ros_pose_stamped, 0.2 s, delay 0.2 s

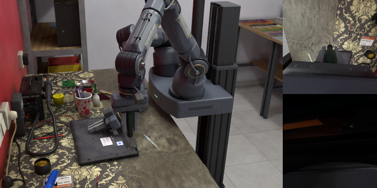R 500 208 35, 91 -7 -42, 8 100 0, 7. L 396 507 195, 0 0 -100, 100 1 0, 26. Base. Camera 588 1452 747, -22 -89 -41, -97 23 1
right_pose: {position: {x: 0.4998, y: 0.2080, z: 0.0353}, orientation: {x: 0.032, y: 0.841, z: -0.019, w: 0.540}}
right_gripper: {position: 0.0067}
left_pose: {position: {x: 0.3960, y: 0.5069, z: 0.1952}, orientation: {x: -0.703, y: -0.711, z: 0.000, w: 0.000}}
left_gripper: {position: 0.0262}
base: {forward: 0.0000, left: 0.0000, turn_left: 0.000}

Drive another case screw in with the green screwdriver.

right_pose: {position: {x: 0.4995, y: 0.2083, z: 0.0525}, orientation: {x: 0.031, y: 0.844, z: -0.022, w: 0.535}}
right_gripper: {position: 0.0083}
left_pose: {position: {x: 0.3960, y: 0.5069, z: 0.1953}, orientation: {x: -0.703, y: -0.711, z: 0.000, w: 0.000}}
left_gripper: {position: 0.0000}
base: {forward: -0.0001, left: 0.0000, turn_left: 0.000}
